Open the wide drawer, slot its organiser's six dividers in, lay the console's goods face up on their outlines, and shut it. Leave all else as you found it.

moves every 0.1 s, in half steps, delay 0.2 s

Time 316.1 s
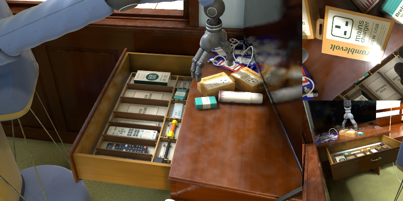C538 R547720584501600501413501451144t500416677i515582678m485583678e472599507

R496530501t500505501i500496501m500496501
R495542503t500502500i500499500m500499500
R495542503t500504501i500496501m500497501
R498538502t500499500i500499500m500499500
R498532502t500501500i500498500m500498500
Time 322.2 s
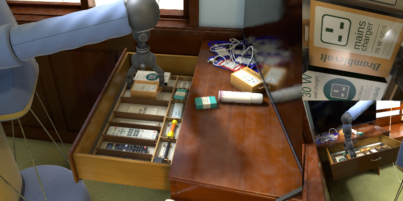C538 R476768632500600500400500510120t500426677i515571678m485567678e482632535

R498504500
hold
hold
R498498502t500505501i500496501m500496501
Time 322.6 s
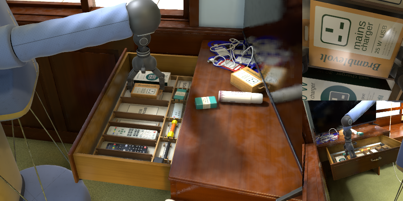C538 R476772632500600500400500510120t500426677i515571678m485567678e483635535

Rt500501500i500500501m500500501
Rt500498500i500502500m500501500
Rt500497500i500502500m500502500
Rt500496500i500503500m500504500
Ri500503500
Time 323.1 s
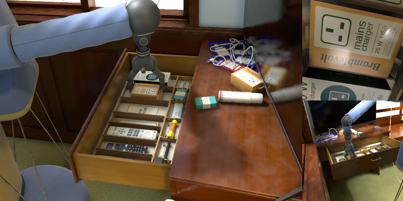C538 R476772632500600500400500510124t500424677i515573679m485569679e483635535

Rt500499500i500501500m500505500
Rt500501500
Ri500500499m500503499
hold
R500490502
R500478502i500501500
R498466502
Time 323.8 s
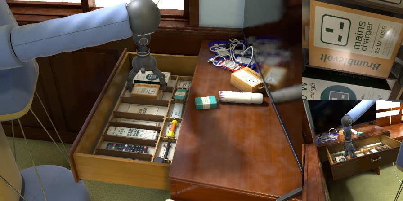C538 R476772632500600500400500510129t500423677i515575678m485575678e483635535

R498462502
R498458502
R498448502
R498430502500502500500e492456488
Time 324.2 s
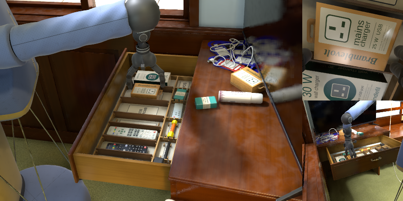C538 R476766632500600500400500510130t500423677i515576678m485575678e482631534

R498412502500504500500e489442485
R504400493500510500500t500509500i500491500m500491500e486440477
R517400479500516502500t500513500i500488500m500488500e487448463
R530418461500524502500i500488500m500488500e489458445
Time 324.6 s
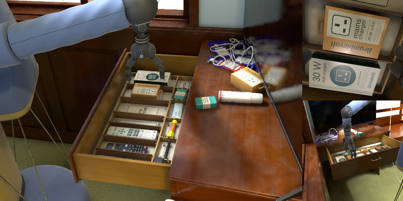C538 R476752632500600501401500511130t500423677i515576678m485575678e481622532

R544442444500532502500t500507500i500488500m500488500
R550466435500536500500t500504500i500487500m500488500
R555478432498536500500t500504500i500488500m500488500
R553484431498536500500t500506500i500488500m500488500
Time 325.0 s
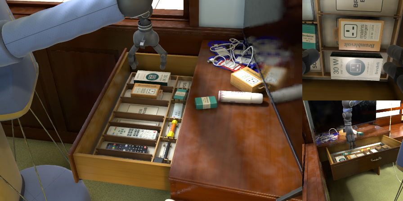C538 R483735622500600501405499531102t500436677i515560678m485560678e478612517

R553484431500536500500t500508500i500488500m500488500e487480442
R553484429500536500500t500509500i500488500m500488500e480462447
R555482430500536500500t500509500i500488500m500488500e483476452
R553484431498536500500t500511500i500488500m500488500e488496447
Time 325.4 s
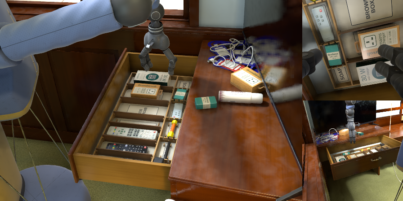C538 R495732607500600501416499555080t500443677i515546678m485545678e475608504

R553486429498536500500t500512500i500489500m500489500
R555486430500536500500t500512500i500495500m500495500
R555484430500536500500t500512500i500496500m500496500
R553484431498536500500t500512500
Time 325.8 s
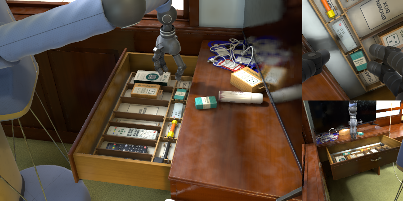C538 R505729594500600501431499572057t500454677i515533678m485533678e473608495

R553484431498536498500t500502500i500496500m500496500e490504459
R552484433498536498500t500503500i500499500m500499500e489502463
R555482432500536500500t500502500i500499500m500499500e486486471
R553484429500536500500t500507498i500497499m500497499e484476480
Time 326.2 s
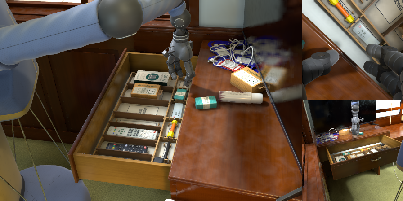C538 R519726577500600501455499589040t500466677i515529678m485529678e470609483

R555482430498536498500t500501500i500499500m500499500e486484479
R550488433498534498500t500501500i500501500m500501500e493506476
R547494440500532500500t500499501e499516477
R534506454500526500500
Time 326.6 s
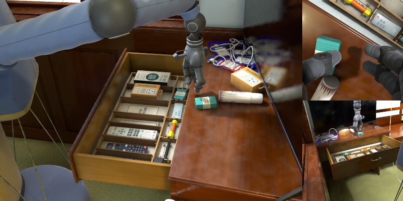C538 R529724564500600501476499597034t500470676i515527677m485527677e467605479

R517518477498518498500
R503520495498510498500
hold
hold
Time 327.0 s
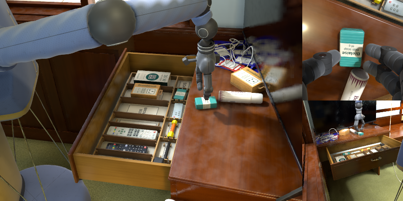C538 R537726555500600501495499600037t500469677i515529678m485529678e467608474

R498496502
hold
R500500502500498500500
R500504502500496500500
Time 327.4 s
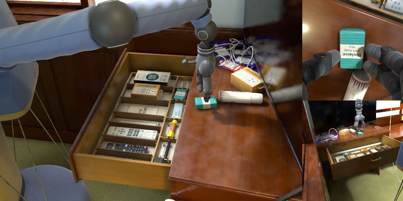C538 R537727554500600501497499600037t500469677i515529678m485529678e467609474

R498506502498494500500
R498506502
R498506502500496500500
R498508502
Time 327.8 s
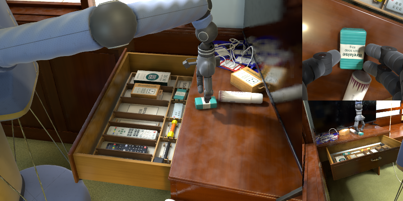C538 R537728554500600500494500600037t500469677i515529678m485529678e468610475

R498508502
R500506502
R500506502
R498508502
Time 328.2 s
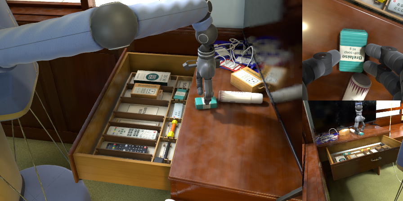C538 R537730554500600500493500600037t500469677i515529678m485529678e468611475

R498508502
R498508502
R498496502
hold
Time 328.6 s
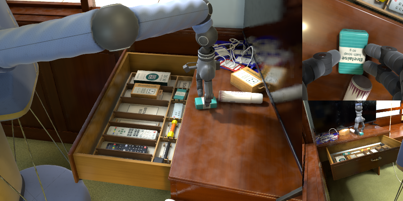C538 R537732554500600500493500600037t500469677i515529678m485529678e469612475

hold
hold
hold
hold
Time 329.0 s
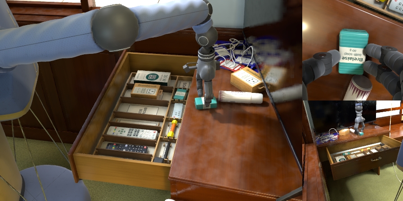C538 R537732554500600500493500600038t500469677i515529678m485529678e469612475

Rt500503500i500498501m500498501
Rt500505500i500496500m500496500
Rt500501500i500501500m500495500
Rt500502499i500498499m500498499
Rt500504498i500497499m500497499
Rt500507498i500494499m500496499
Rm500495499
Rt500505499i500495499
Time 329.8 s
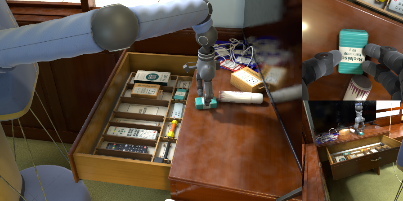C538 R537732554500600500493500600032t500472676i515528678m485527678e469612475

Rt500504499i500495499m500495499
Rt500505499i500495499
Rm500495499
R498498502498500500500
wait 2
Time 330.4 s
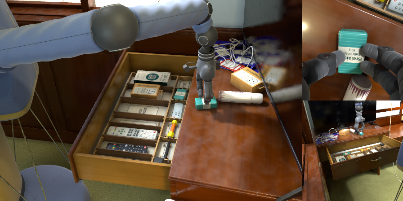C538 R537732554500600501493499600024t500477675i515524677m485524677e469612475

hold
hold
R498498502498500500500
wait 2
R498484500
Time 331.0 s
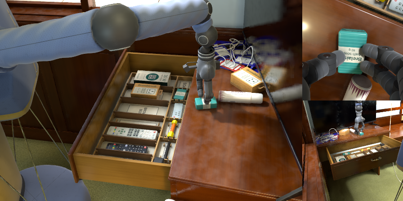C538 R537732554500600500493500600024t500477676i515524677m485523677e469612475

R498466502
R497442504500496500500
R496430509498492500500
R491438535496484499500e498464530
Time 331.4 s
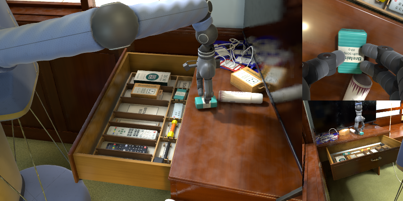C538 R537728554500600500492500600024t500477676i515523677m485523677e468609475

R483460562496474497500e508470553
R481484584495466497500e514480564
R479500594495464497500e520492573
R478506598495464497500e519496575
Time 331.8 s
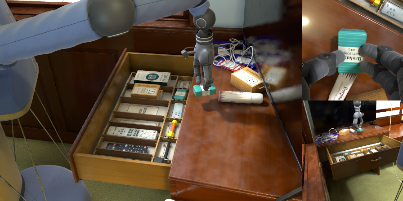C538 R535718563502600498478502598024t500477676i515523677m485523677e468602484

R476508597496464497500e517496575
R477508595496464497500e515498577
R476506597496462497500e515498578
R476508597496462497500e512500580
